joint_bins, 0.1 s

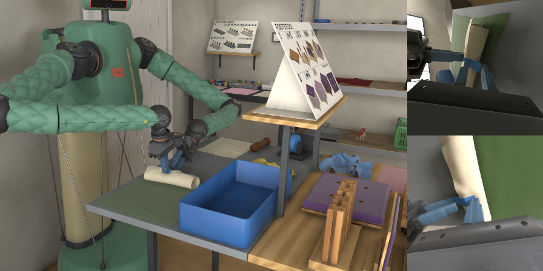R joints 64 70 -80 129 79 -76 58, 565 -295 852, 0 18 -98, 0 -98 -18, 0. L joints 56 26 -83 115 -115 36 -98, 564 -231 840, 0 -86 -52, 0 52 -86, 28. Torso joints 662. Base. Camera 1311 -1423 1385, -44 85 -28, 88 47 2

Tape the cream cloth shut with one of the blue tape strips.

128 128 128 128 128 128 128 0 128 129 128 129 129 128 127 65 128 128 128 128
